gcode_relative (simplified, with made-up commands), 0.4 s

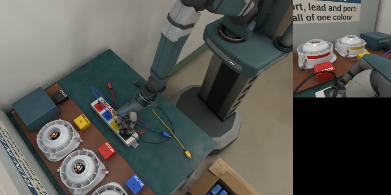R 661 64 51, 42 50 -76, 80 -60 4, 0, tips 20 37 124, 16 58 125, 6 45 63. Camera 793 427 914, -29 -44 -85, -83 56 -1

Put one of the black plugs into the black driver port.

G91 G1 X-1.6 Y-2.9 Z6.0 A0.0 B0.0 C0.0 S6.3
M100 (thumb) -0.6 -36.4 16.1
M100 (index) -8.2 38.3 18.4
